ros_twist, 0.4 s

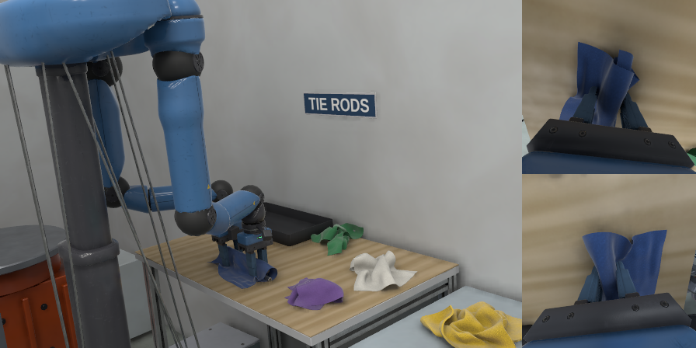R 352 -66 878, 0 -1 -100, -100 2 0, 27. L 358 73 878, 7 0 -100, 100 -2 7, 43. Base. Camera -632 -1452 1544, 58 78 -22, 79 -61 -9

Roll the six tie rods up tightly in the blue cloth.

right_twist: {linear: {x: 0.000, y: 0.000, z: 0.000}, angular: {x: 0.00, y: 0.00, z: 0.00}}
right_gripper: {position: 0.021}
left_twist: {linear: {x: 0.000, y: 0.001, z: -0.014}, angular: {x: -0.01, y: -0.06, z: 0.00}}
left_gripper: {position: 0.043}
cmd_vel: {linear: {x: 0.000, y: 0.000}, angular: {z: 0.000}}
